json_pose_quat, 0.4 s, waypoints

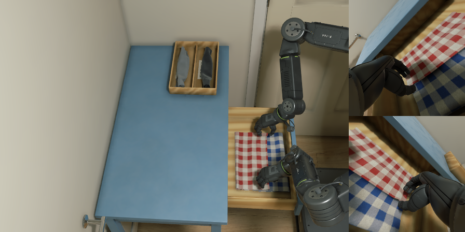R 437 -104 716, -5 1 -100, 100 -7 -5, 29, tips 12 19 105, 18 60 105, 3 60 105, -11 61 102, -23 62 92. L 436 118 715, -5 0 -100, -100 0 5, 30, tips 12 -18 104, 18 -61 105, 3 -61 105, -11 -61 102, -23 -63 92. Base. Camera 628 892 2154, 11 -60 -79, -99 -9 -8
{"right": {"position": [0.437, -0.104, 0.716], "rotation": [0.019, -0.730, -0.683, 0.015], "gripper": 0.029, "thumb": [0.012, 0.019, 0.105], "index": [0.018, 0.060, 0.105], "middle": [0.003, 0.060, 0.105], "ring": [-0.011, 0.061, 0.102], "little": [-0.023, 0.062, 0.092]}, "left": {"position": [0.436, 0.118, 0.715], "rotation": [0.017, 0.708, -0.706, -0.016], "gripper": 0.030, "thumb": [0.012, -0.018, 0.104], "index": [0.018, -0.061, 0.105], "middle": [0.003, -0.061, 0.105], "ring": [-0.011, -0.061, 0.102], "little": [-0.023, -0.063, 0.092]}, "base": [0.000, 0.000, 0.000]}

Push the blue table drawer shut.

{"right": {"position": [0.449, -0.104, 0.754], "rotation": [0.037, -0.730, -0.682, 0.030], "gripper": 0.033, "thumb": [0.012, 0.016, 0.105], "index": [0.018, 0.062, 0.105], "middle": [0.003, 0.062, 0.105], "ring": [-0.011, 0.062, 0.102], "little": [-0.023, 0.064, 0.092]}, "left": {"position": [0.449, 0.118, 0.753], "rotation": [0.031, 0.708, -0.705, -0.031], "gripper": 0.033, "thumb": [0.012, -0.016, 0.104], "index": [0.018, -0.062, 0.105], "middle": [0.003, -0.062, 0.105], "ring": [-0.011, -0.063, 0.102], "little": [-0.023, -0.064, 0.092]}}
